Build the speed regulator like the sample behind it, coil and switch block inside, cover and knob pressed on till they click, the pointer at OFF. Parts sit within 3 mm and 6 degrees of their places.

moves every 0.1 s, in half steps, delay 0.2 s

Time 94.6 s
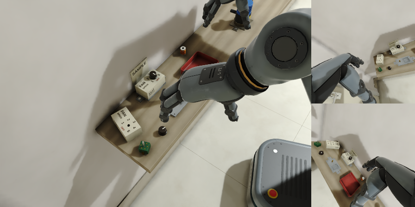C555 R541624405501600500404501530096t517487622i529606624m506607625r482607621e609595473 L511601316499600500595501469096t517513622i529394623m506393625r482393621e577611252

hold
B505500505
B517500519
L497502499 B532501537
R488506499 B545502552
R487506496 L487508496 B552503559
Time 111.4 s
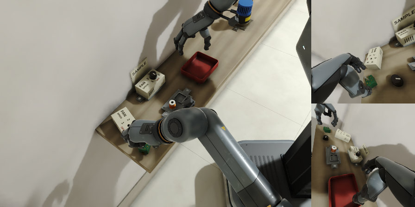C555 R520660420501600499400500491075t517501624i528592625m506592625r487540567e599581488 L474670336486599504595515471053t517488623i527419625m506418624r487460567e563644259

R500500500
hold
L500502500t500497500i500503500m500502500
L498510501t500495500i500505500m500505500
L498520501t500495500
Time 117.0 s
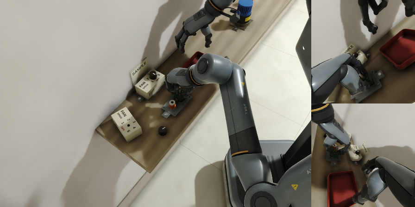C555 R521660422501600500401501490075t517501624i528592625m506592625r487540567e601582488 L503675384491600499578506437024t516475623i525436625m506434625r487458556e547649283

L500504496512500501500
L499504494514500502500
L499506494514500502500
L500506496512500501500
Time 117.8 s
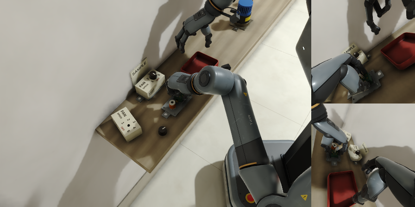C555 R521660422501600500401501490075t517501624i528592625m506592625r487540567e601582488 L503676383490599511578515439024t517476623i525436625m506435624r487458556e553652278

Lt504475492i499514495m500510496r500499500
Lt501491499i500505499m500504499r500499500
L500498500t500501500i500499500m500499500r500501500
Lt500501500i500499500r500501500
Lt500501500i500498500m500498500
Lt500501500i500498500m500498500
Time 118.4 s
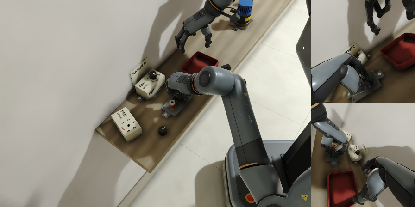C555 R521660422501600500401501490075t517501624i528592625m506592625r487540567e601582488 L503676383489599512578515439027t517478624i525435625m506434625r487458556e553652278

Lt500504500i501493500m500494500r500500502
L500496500t500509500i501488500m500490500r500501505
L500492500t500512500i501485500m500485500r500501507
L500478500t500515500i502483500m500483500r500502506
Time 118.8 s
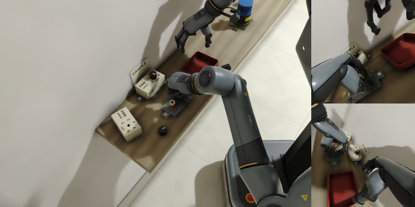C555 R521660422501600500401501490075t517501624i528592625m506592625r487540567e601582488 L503676383489599512578516439035t517481624i526430625m506430625r487458557e553652278

L497468499497504499500t500516500i502483500m500482500r500501505
L485466492495518498500i501487500m500487500
L471468483492532497500i501493499r500500502
L458474474489546497500
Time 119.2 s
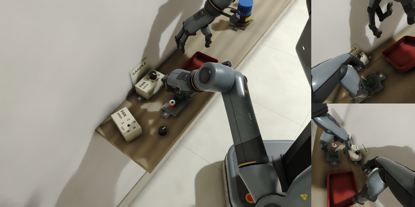C555 R521660422501600500401501490075t517501624i528592625m506592625r487540567e601582488 L503671383490599511576514436073t517499624i528409625m506409625r487460565e550648277

L450478472487554497500
L447482471486558498500
L452486473487558500500
L456488475487558502500
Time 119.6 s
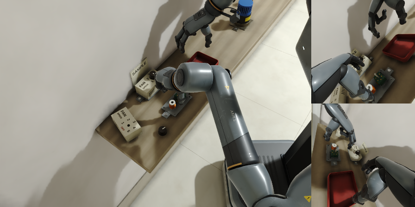C555 R521660422501600500401501490075t517501624i528592625m506592625r487540567e600582488 L494666378494600504549506413082t517503624i528404625m506405625r487460566e543634274

L458490474487558505500
L458492474488558506500
L459494476488558506500
L459496476488558508500
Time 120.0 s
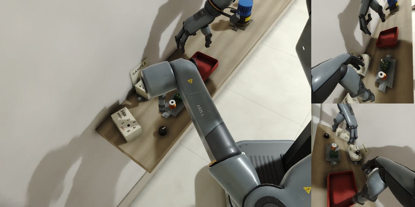C555 R521660422501600500401501490075t517501624i528592625m506592625r487540567e601582488 L485664372493600497513498401082t517503624i528404625m506405625r487460566e538627276

L459498476489558510500
L458500474490558512500
L457500473490558512500
L455502469491558514500
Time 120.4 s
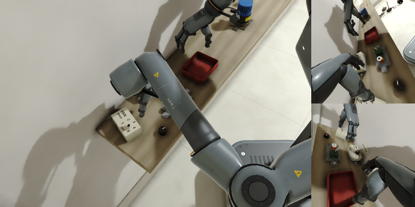C555 R521660422501600500401501490075t517501624i528592625m506592625r487540567e601582488 L475663367485599494470489405082t517503624i528404624m506405625r487460566e533622284

L453506470494558514500
L456514471496552513500
L462518474497544511500
L473520482497532508500
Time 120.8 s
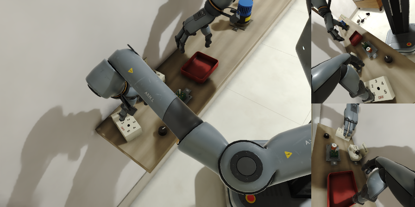C555 R521660422501600500401501490075t517501624i528592625m506592625r487540567e600582488 L465664361473596497435480427082t517503624i528404624m506405625r487460566e529618294

L486518489499522507500
L494510496
L499504498
L500500500500500500500
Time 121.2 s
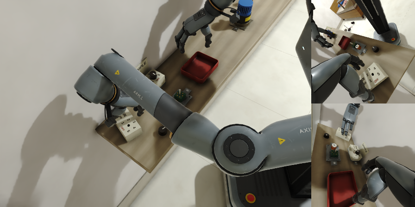C555 R521660422501600500401501490075t517501624i528592625m506592625r487540567e600582488 L459668357467594504419474447082t517503624i528404624m506405625r487460566e528617300

hold
hold
hold
L500512500t500496500i499506501m500504500
L500522500i499506501
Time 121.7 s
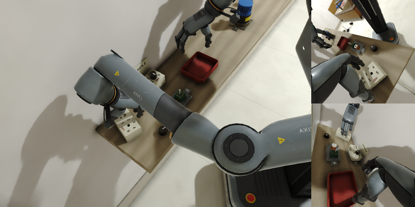C555 R521660422501600500401501490075t517501624i528592625m506592625r487540567e601582488 L458668357467594504419474448082t517503624i528404624m506405625r487460566e528617301

L501530502i500505500m500504500
L500530500t500497500i500502500m500505500
L502526499t500497500i500502500m500505500
L502516499501498502500t500497500i500503500m500505500
